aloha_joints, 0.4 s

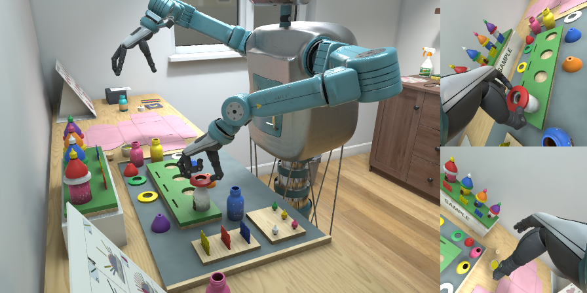R joints 126 35 -98 100 80 -78 67, 554 -134 336, 0 0 -100, 100 0 0, 96, tips 15 -12 123, 21 106 124, 4 106 125. L joints 110 68 -118 112 82 -37 9, 491 277 115, -1 1 -100, -79 62 1, 31, tips 15 -15 111, 15 -78 112, 7 -45 63. Torso joints 284. Base. Camera 753 1012 520, -37 -85 -37, -92 40 -1
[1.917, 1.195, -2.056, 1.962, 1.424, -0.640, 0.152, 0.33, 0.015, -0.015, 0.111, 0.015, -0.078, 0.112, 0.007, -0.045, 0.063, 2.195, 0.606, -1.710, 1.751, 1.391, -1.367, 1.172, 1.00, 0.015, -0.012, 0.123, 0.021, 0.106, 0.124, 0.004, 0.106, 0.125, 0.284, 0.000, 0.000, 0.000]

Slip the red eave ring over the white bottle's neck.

[1.905, 1.192, -2.058, 1.957, 1.414, -0.628, 0.154, 0.17, 0.015, -0.020, 0.111, 0.016, -0.074, 0.111, 0.007, -0.045, 0.063, 2.195, 0.606, -1.710, 1.751, 1.391, -1.367, 1.172, 1.00, 0.015, -0.012, 0.123, 0.021, 0.106, 0.124, 0.004, 0.106, 0.125, 0.284, 0.000, 0.000, 0.000]
